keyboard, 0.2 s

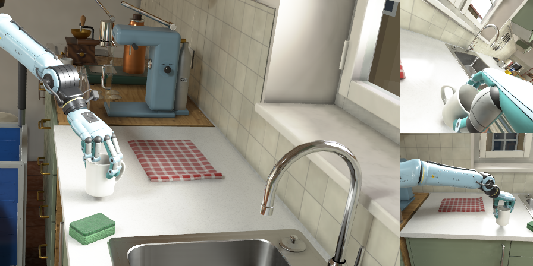R -194 621 1365, 12 99 -10, 77 -15 -62, 71, tips 18 10 148, 29 99 149, 8 99 149, -12 50 67, -26 49 61. Camera 711, 4 34 94, 99 -11 0

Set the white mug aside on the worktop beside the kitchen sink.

> d29 r1 s30 x14
